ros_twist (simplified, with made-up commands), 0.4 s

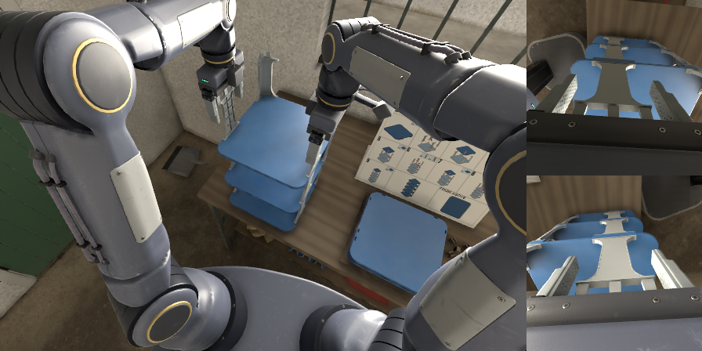R 431 -27 398, 0 2 -100, -96 28 0, 94. L 499 212 400, 0 -1 -100, 96 -28 0, 94. Base. Camera 42 16 834, 53 12 -84, 22 -98 0

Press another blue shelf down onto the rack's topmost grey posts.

right_twist: {linear: {x: -0.001, y: 0.001, z: 0.094}, angular: {x: -0.01, y: 0.01, z: 0.00}}
right_gripper: {position: 0.094}
left_twist: {linear: {x: -0.001, y: -0.001, z: 0.095}, angular: {x: 0.00, y: 0.00, z: 0.00}}
left_gripper: {position: 0.094}
cmd_vel: {linear: {x: 0.000, y: 0.000}, angular: {z: 0.000}}
